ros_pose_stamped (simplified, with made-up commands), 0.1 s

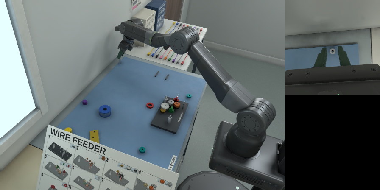R 832 -310 914, 38 0 -93, 1 -100 0, 28. Base. Camera 253 843 1688, 26 -72 -64, -92 -39 7
pose: {position: {x: 0.8319, y: -0.3097, z: 0.9137}, orientation: {x: -0.981, y: -0.004, z: -0.192, w: 0.002}}
gripper: {position: 0.0282}
base: {forward: 0.0000, left: 0.0000, turn_left: 0.000}

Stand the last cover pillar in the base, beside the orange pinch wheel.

pose: {position: {x: 0.8312, y: -0.3094, z: 0.9051}, orientation: {x: -0.981, y: -0.004, z: -0.192, w: 0.002}}
base: {forward: 0.0001, left: -0.0001, turn_left: 0.000}
